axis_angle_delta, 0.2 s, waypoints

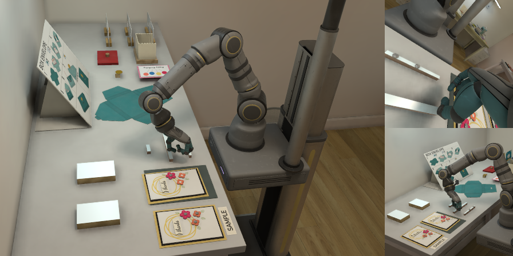R 343 122 32, 5 -1 -100, -91 40 -5, 8, tips 15 24 90, 15 54 92, 5 36 62. Base. Camera 587 1155 900, -22 -79 -58, -97 21 7

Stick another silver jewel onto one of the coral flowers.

position: -3.0 -4.4 -0.5; rotation: 0.28 0.81 -0.52 2.4; gripper: 0.8; thumb: 0.0 0.0 0.0; index: 0.0 0.0 0.0; middle: 0.0 0.0 -0.1
base: 0.0 0.0 0.0
